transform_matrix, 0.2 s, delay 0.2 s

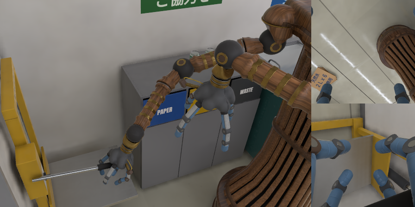R 951 -173 765, 49 2 -87, 62 -72 33, 63, tips 0 -41 179, 41 0 179, 0 41 179, -41 0 179. L 658 116 1270, 9 -7 -99, 10 -99 8, 195, tips 0 110 179, 110 0 179, 0 -110 179, -110 0 179. Camera 1124 731 1951, -32 -72 -62, -92 39 3
right matrix: 0.617 0.617 0.489 0.951 0.698 -0.716 0.024 -0.173 0.365 0.326 -0.872 0.765; gripper: 0.063; thumb: 0.000 -0.041 0.179; index: 0.041 0.000 0.179; middle: 0.000 0.041 0.179; ring: -0.041 0.000 0.179
left matrix: 0.991 0.104 0.085 0.658 0.109 -0.992 -0.066 0.116 0.078 0.075 -0.994 1.270; gripper: 0.195; thumb: 0.000 0.110 0.179; index: 0.110 0.000 0.179; middle: 0.000 -0.110 0.179; ring: -0.110 0.000 0.179

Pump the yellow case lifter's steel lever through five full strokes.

right matrix: 0.601 0.598 0.530 0.965 0.693 -0.721 0.028 -0.174 0.399 0.350 -0.847 0.718; gripper: 0.064; thumb: 0.000 -0.042 0.179; middle: 0.000 0.042 0.179; ring: -0.042 0.000 0.179
left matrix: 0.991 0.104 0.084 0.660 0.109 -0.992 -0.066 0.116 0.077 0.075 -0.994 1.269
